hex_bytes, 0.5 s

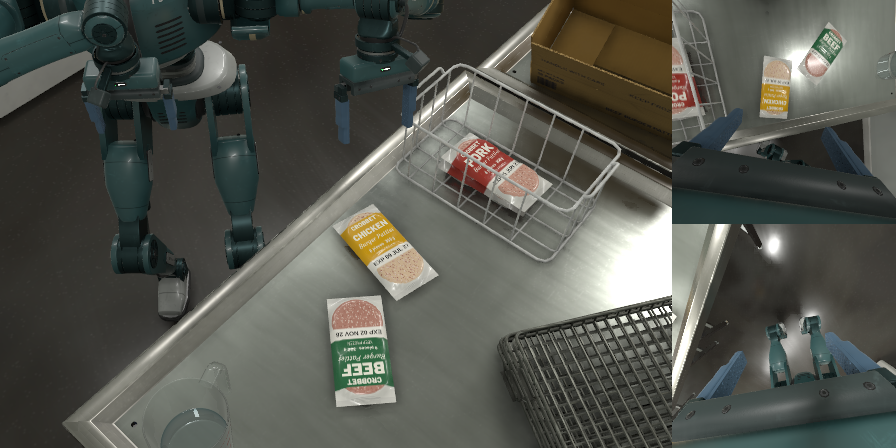R -332 852 863, 0 100 0, -100 0 -7, 110. L 70 827 831, 2 94 -34, -88 -15 -45, 110. Camera 1088, 0 79 61, 100 -1 0

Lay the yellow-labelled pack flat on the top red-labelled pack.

8008008008008008000007A4793D6B925806771000
